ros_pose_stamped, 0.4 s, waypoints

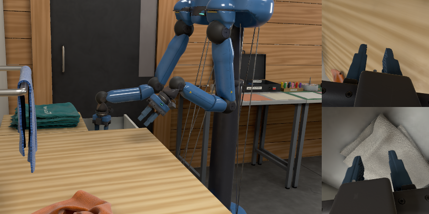R 549 -233 719, 1 -4 -100, 81 -58 3, 44. L 441 257 938, 68 0 -73, -73 0 -68, 29. Base. Camera 894 1788 1384, -32 -92 -23, -95 32 4
right_pose: {position: {x: 0.5489, y: -0.2331, z: 0.7188}, orientation: {x: 0.890, y: 0.455, z: -0.003, w: 0.019}}
right_gripper: {position: 0.0440}
left_pose: {position: {x: 0.4414, y: 0.2569, z: 0.9377}, orientation: {x: -0.658, y: 0.659, z: -0.258, w: 0.258}}
left_gripper: {position: 0.0295}
base: {forward: 0.0000, left: 0.0000, turn_left: 0.000}

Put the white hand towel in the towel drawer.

right_pose: {position: {x: 0.5482, y: -0.2323, z: 0.7279}, orientation: {x: 0.764, y: 0.645, z: -0.001, w: 0.007}}
left_pose: {position: {x: 0.4415, y: 0.2569, z: 0.9377}, orientation: {x: -0.658, y: 0.659, z: -0.258, w: 0.258}}
base: {forward: 0.0000, left: 0.0001, turn_left: 0.000}
